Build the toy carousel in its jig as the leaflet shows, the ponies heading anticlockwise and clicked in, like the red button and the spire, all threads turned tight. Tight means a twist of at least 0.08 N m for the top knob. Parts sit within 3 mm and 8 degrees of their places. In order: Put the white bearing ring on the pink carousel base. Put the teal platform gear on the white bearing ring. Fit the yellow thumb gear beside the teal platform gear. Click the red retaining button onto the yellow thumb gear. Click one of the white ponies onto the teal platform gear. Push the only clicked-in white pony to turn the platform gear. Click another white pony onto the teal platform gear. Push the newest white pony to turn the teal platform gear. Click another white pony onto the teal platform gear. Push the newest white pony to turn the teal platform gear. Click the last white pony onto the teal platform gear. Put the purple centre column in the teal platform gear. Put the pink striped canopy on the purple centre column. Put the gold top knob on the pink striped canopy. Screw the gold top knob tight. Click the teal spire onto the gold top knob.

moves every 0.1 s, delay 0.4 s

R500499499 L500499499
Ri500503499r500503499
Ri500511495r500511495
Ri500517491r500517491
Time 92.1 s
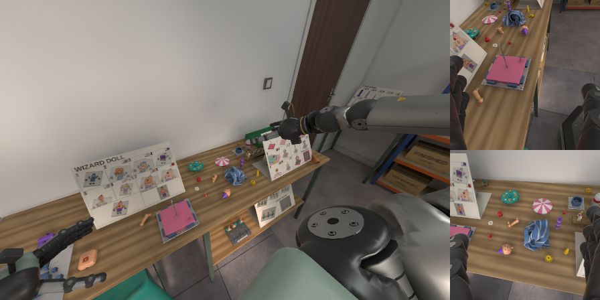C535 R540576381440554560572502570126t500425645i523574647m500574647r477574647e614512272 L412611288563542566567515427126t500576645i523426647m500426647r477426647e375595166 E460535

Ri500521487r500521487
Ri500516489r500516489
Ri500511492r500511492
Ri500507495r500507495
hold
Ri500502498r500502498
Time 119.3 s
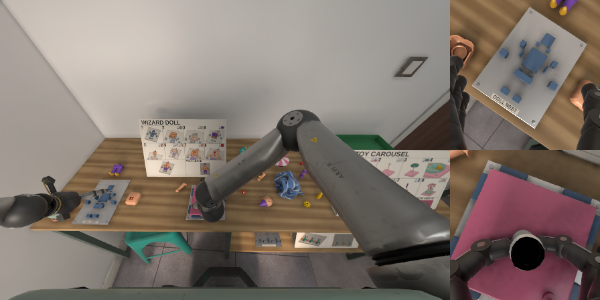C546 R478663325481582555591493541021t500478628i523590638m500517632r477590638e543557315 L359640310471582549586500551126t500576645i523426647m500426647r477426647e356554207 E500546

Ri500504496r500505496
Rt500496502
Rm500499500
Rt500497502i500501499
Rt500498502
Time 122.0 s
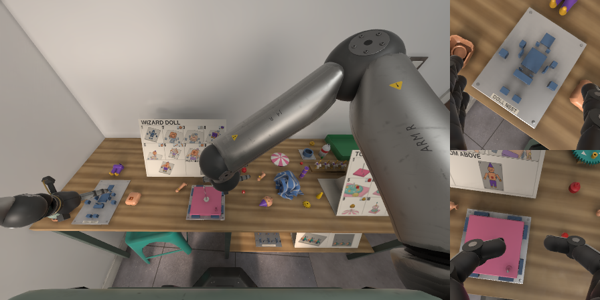C546 R499625334499582557599493513038t500471629i523602629m500527631r477602629e553519309 L359639310471582549586500551126t500576645i523426647m500426647r477426647e356554206 E500546

R532503538500517500500
R529505541500515500500
R525508543500513500500
R520510545500511500500
R515512546501508500500
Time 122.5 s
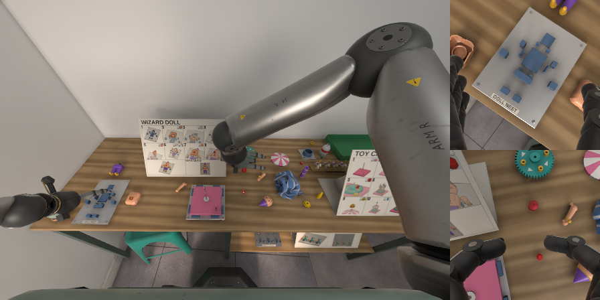C546 R517625354518583553597493478038t500471629i523602629m500527631r477602629e561520310 L359639310471582549586500551126t500576645i523426647m500426647r477426647e356554206 E500546

R512514546501506500500e491526508
R509517545501504500500e493536509
R506522539501503500500e489537507
R505528531501502500500e488539505
R503531520501501500500e488538504
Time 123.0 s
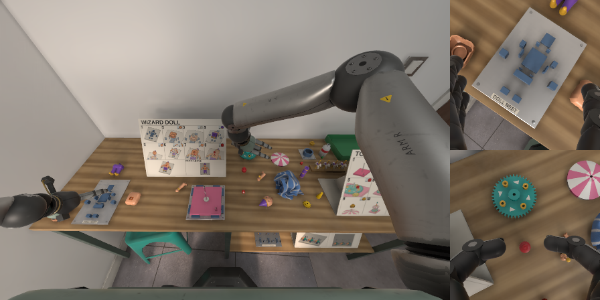C546 R527631379528583549591492460038t500471629i523602629m500527631r477602629e560531313 L359639310471582549586500551126t500576645i523426647m500426647r477426647e356554206 E500546

R503534510
R501531504
R500525500
R500515499e498516499
R501506498 Le499504501
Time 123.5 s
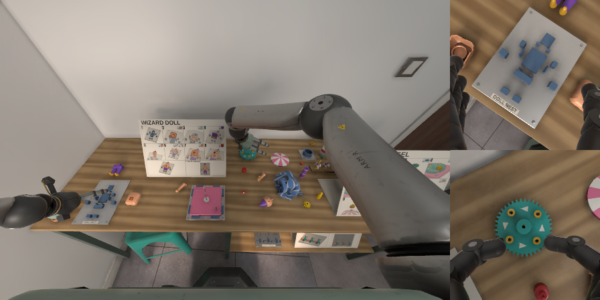C546 R530647395530583547590492456038t500471629i523602629m500527631r477602629e554552316 L359640310471582549586500551126t500576645i523426647m500426647r477426647e356554206 E500546

hold
hold
hold
hold
R504503503500502500500
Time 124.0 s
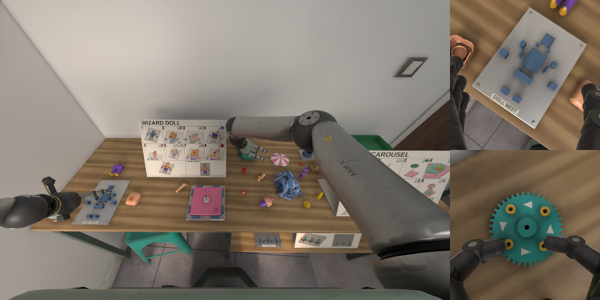C546 R529655395530582548590492457038t500471629i523602629m500527631r477602629e553558316 L359639310471582549586500551126t500576645i523426647m500426647r477426647e356554206 E500546

R508506507500504501500
R508509507500503501500
R506510505500502500500
R504511502
R502509500500501500500
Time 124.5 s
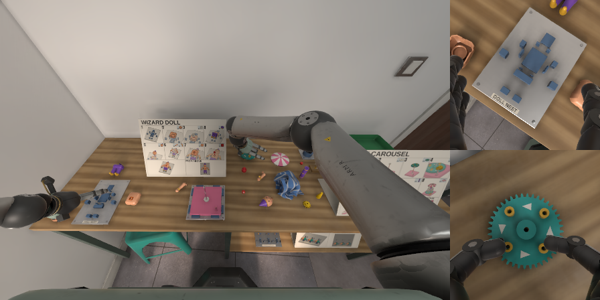C546 R531656397531583547588493454038t500471629i523602629m500527631r477602629e552560316 L359639310471582549586500551126t500576645i523426647m500426647r477426647e356555206 E500546

R501509499
R501507499e497513498
R501504498
hold
R502503498t500499502
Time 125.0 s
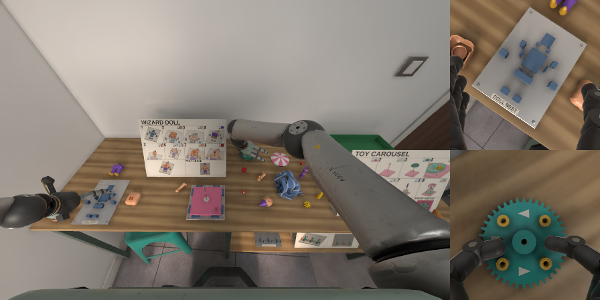C546 R532662399532583546587493452038t500471628i523602629m500527631r477602629e548565315 L359639310471582549586500551126t500576645i523426647m500426647r477426647e356555206 E500546

hold
Rt500499502m500498500
Rt500503501m500495500
Rt500504501m500495500
Rm500495500
Rm500495500
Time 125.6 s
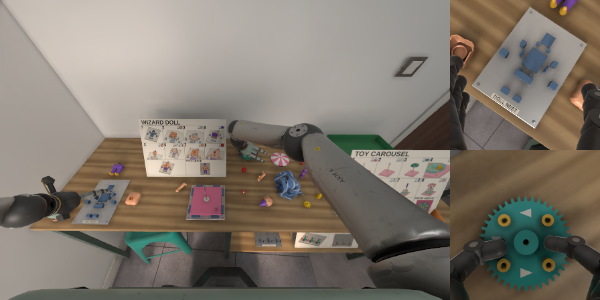C546 R532662399532583546587494452037t500472628i523602629m500527631r477602629e550567315 L359639310471582549586500551126t500576645i523426647m500426647r477426647e356555207 E500546

Rt500502501m500499500
Rt500502501
Rt500503501m500501499
Rt500503501
Rt500503501
hold
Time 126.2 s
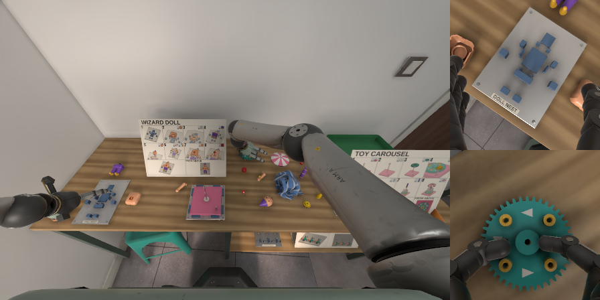C546 R532662399532583546587493452027t500478628i523602629m500522631r477602629e550567315 L359639310471582549586500551126t500576645i523426647m500426647r477426647e356555206 E500546

Rt500502501
hold
Rt500501501
Rt500501501
hold
Rt500501501
hold
Rt500502501
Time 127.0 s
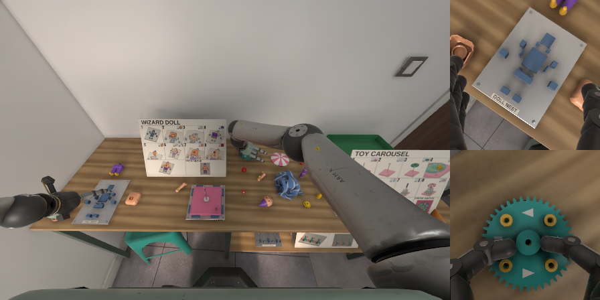C546 R532662399532583546587493452022t500483627i523602629m500523630r477602629e549567315 L359639310471582549586500551126t500576645i523426647m500426647r477426647e356555206 E500546

hold
Rt500497501m500498499
Rt500499500i500499502m500494498r500498501
Ri500498502r500497503
Ri500496504r500496503
Ri500494505m500496499r500494505
Rt500501501i500494505r500495504
Rr500495503
R501501498i500497502
R501497498
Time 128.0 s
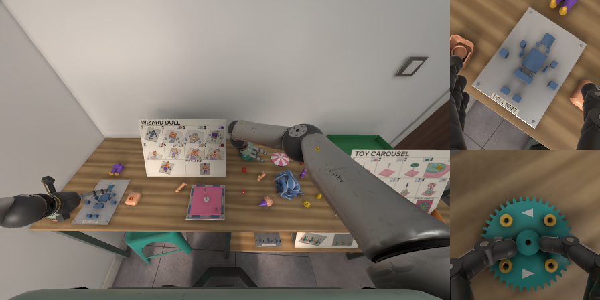C546 R532662399532583546587493452021t500483627i523599632m500521630r477598633e549567315 L359639310471582549586500551126t500576645i523426647m500426647r477426647e356555206 E500546

R501492498i500498501r500499501
R501486499t500502500i500498501m500496499
R502482499t500503499i500496503m500496499r500497502
R501482499i500494504r500494504
R501486499t500504498i500493504m500495498r500493504
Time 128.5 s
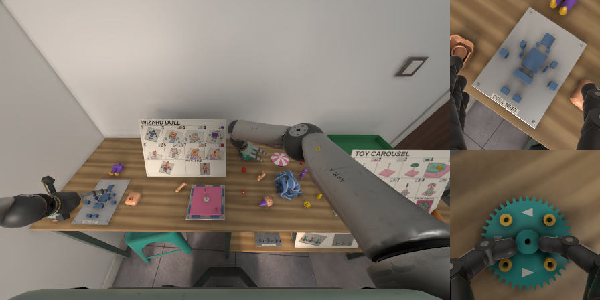C546 R532661399532583546587493452020t500483628i523593636m500520630r477593636e550566315 L359639310471582549586500551126t500576645i523426647m500426647r477426647e356555206 E500546

R501493499i500493504m500494497r500493504
R501496499t500505497i500493504m500492497r500493504
Rt500506497i500494503m500491497r500494503
Rt500507496m500490496
R501498499m500489495
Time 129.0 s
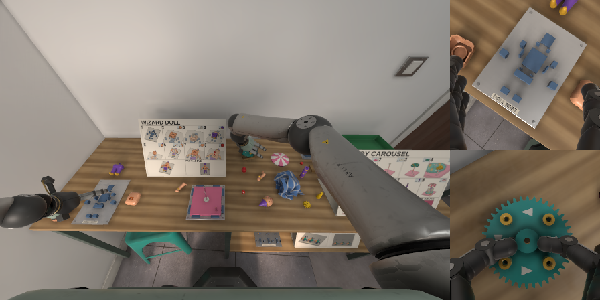C546 R532654399532583546587493452020t500483628i523586641m500520630r477586641e552561316 L359639310471582549586500551126t500576645i523426647m500426647r477426647e356555206 E500546

R501488498t500508496i500499501m500488495r500498501
R501476495i500499501
R500467489500499500500
R499464481500498500500
R497465471500498501500
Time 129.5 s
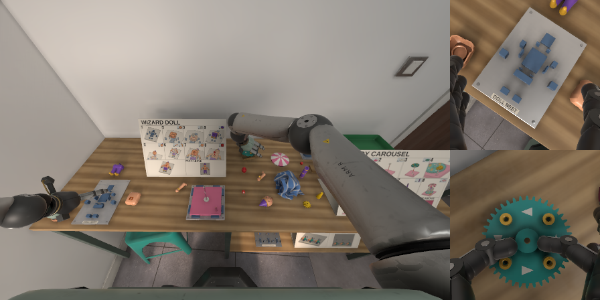C546 R532652399532583546587493452020t500483629i523580644m500520631r477580644e553559316 L359639310471582549586500551126t500576645i523426647m500426647r477426647e356554206 E500546

R495469462500497501500
R494475456500496500500e515467495
R492479452499495500500e505459493
R489482450499494500500e499460492
R486485450499492500500e497467492
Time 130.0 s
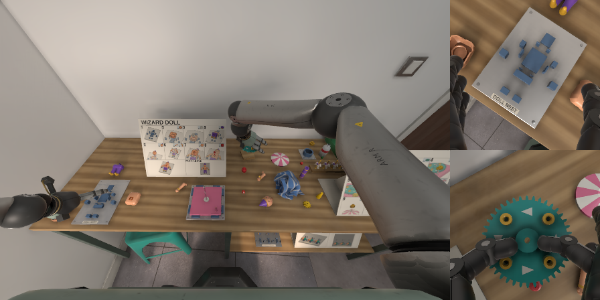C546 R531634386530583548589494455019t500483629i523579645m500520631r477579645e565545315 L359639310471582549586500551126t500576645i523426647m500426647r477426647e356554206 E500546

R481489451499489500500e497477493
R477491453499487501500e492478493
R474493455499485501500e486477492
R471495457499483500500e484482494
R468498459499482501500
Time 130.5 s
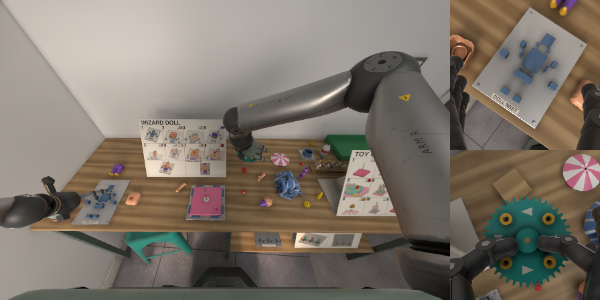C546 R523626361522583552595494469019t500483629i523579645m500520631r477579645e566526311 L359640310471582549586500551126t500576645i523426647m500426647r477426647e356555206 E500546

R468499462499482501500
R469500463499482501500t500505496i500499500m500492496r500499501
R469499462499481501500t500503498m500495498
R469499461499481501500r500500499
R469499460499482501500i500501499r500501499
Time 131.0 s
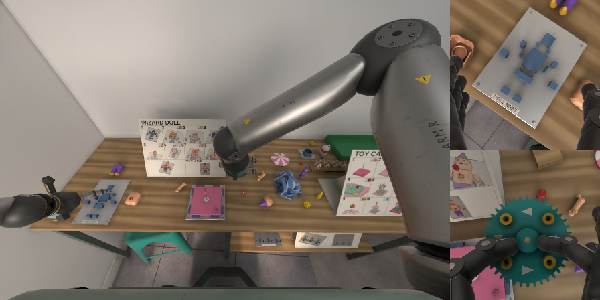C546 R506624338504583555600495501019t500483629i523579645m500520631r477579645e559518309 L359639310471582549586500551126t500576645i523426647m500426647r477426647e356555207 E500546

R472499460499484501500i500502499e477498497
R477500464499487501500e477498496
R486505475500492501500
R494509485500495500500
R499507494
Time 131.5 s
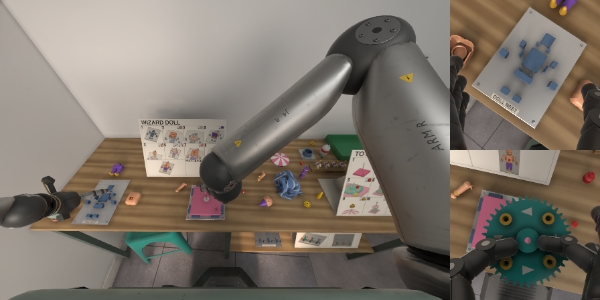C546 R488624317485584552594496534020t500483628i523578645m500521631r477579644e548517308 L359639310471582549586500551126t500576645i523426647m500426647r477426647e356555207 E500546

hold
R501499499500500501500
hold
hold
R497500507500500499500
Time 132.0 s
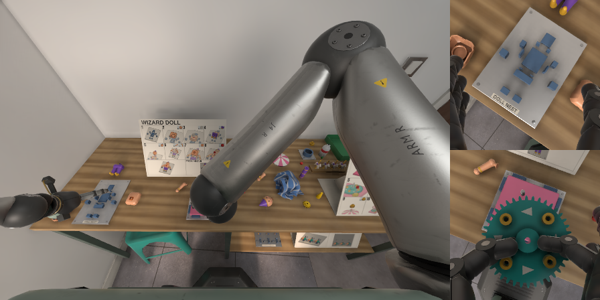C546 R484627309480584550591496542020t500483628i523580644m500521631r477579644e542519307 L359640310471582549586500551126t500576645i523426647m500426647r477426647e356555207 E500546

R493501515
R489501522500500498500
R488501526501501497500
R489503524
R491505518501500499500t500504497m500494497r500501500
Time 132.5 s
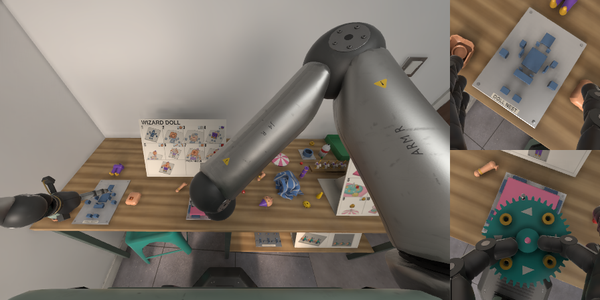C546 R482627313481584550590496542020t500483628i523580644m500521631r477579644e543520308 L359640310471582549586500551126t500576645i523426647m500426647r477426647e356555207 E500546

R495506510t500505497m500493497r500500501
R500507502t500504497i500499501m500494497r500499501
R502507499500500500500t500503498i500499500m500495498r500499500
R501506499i500499500
R500503499i500501500r500501499
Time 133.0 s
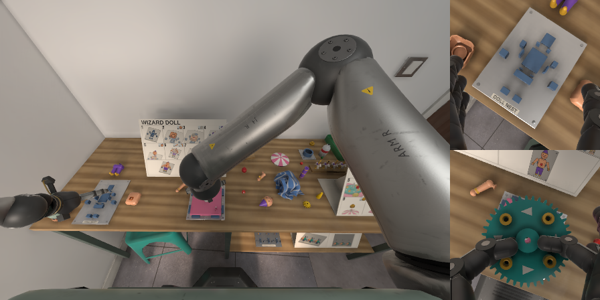C546 R477630324484584551591492542020t500484628i523580644m500521631r477580644e542523309 L359640310471582549586500551126t500576645i523426647m500426647r477426647e357555206 E500546

hold
hold
hold
R501510499
R501521499i500501499r500501500
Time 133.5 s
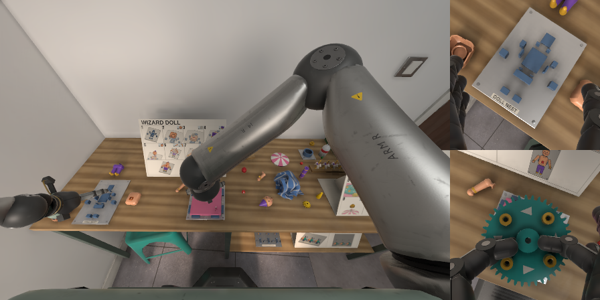C546 R477633324484585551591492542020t500484628i523580644m500521632r477579644e541525310 L359640310471582549586500551126t500576645i523426647m500426647r477426647e356555206 E500546

R501530499
R501533499
R501534498i500499500m500494497r500499500e498535507
R502532498t500504498m500492496e501538507
R502525499t500503498i500498501m500494497r500498501
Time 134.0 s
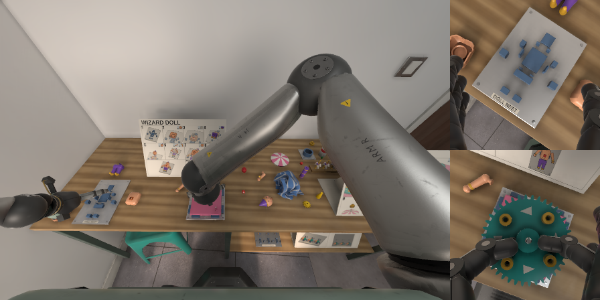C546 R477641324484585551591492542020t500484628i523580644m500521632r477581644e539531311 L359640310471582549586500551126t500576645i523426647m500426647r477426647e356555207 E500546

R501518499e502523503
R500512498t500504498m500493497e503520503
R501509499t500503498m500494497e504516503
R501505499i500501500r500501500e503510501
Rr500501499
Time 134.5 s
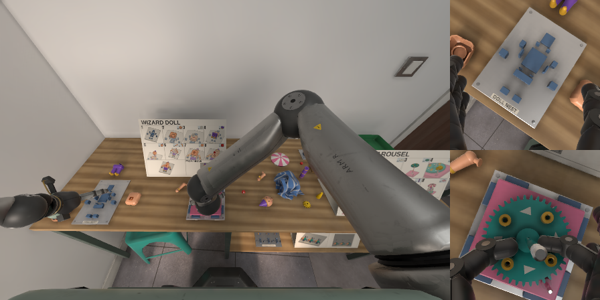C546 R477657324484585551591492542019t500484628i523579644m500521631r477579645e539547314 L359640310471582549586500551126t500576645i523426647m500426647r477426647e356555206 E500546

Rt500504498m500493497
Ri500499500m500492497r500499500
Ri500499500m500493498
Rt500501499m500498499
Rt500499500i500501500m500501500r500501500
Rr500501500
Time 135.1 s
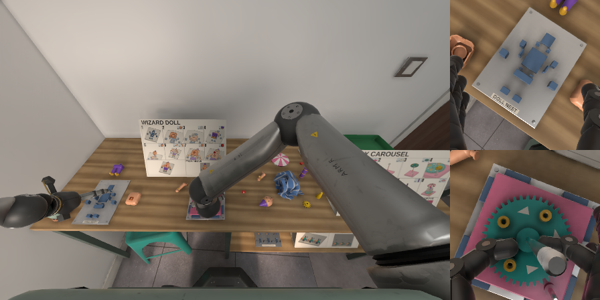C546 R477659324484584551591492541019t500484628i523579645m500521631r477578645e540552314 L359640310471582549586500551126t500576645i523426647m500426647r477426647e356555207 E500546

Rt500498500m500501500
Rt500498500m500502500
Rt500496500m500504500r500499500
Rt500496500m500505500
Rt500494501i500510494m500502500r500510494
Rt500495501i500513492m500499500r500514492
Rt500496501i500514492r500514492
Rt500497501i500513491m500499500r500514491
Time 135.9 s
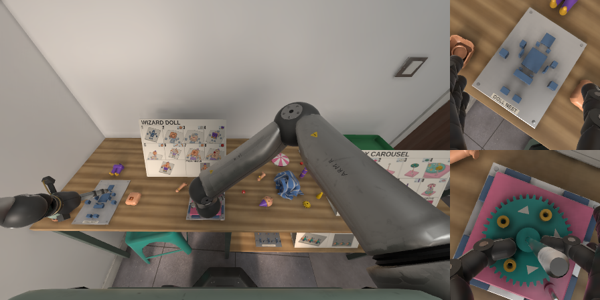C546 R477659324484585551591492542027t500480627i523580645m500525631r477579645e540552314 L359640310471582549586500551126t500576645i523426647m500426647r477426647e356555207 E500546

Ri500510492r500511492
Ri500507494
Rr500503497
Rr500503497
Li500495498r500495498
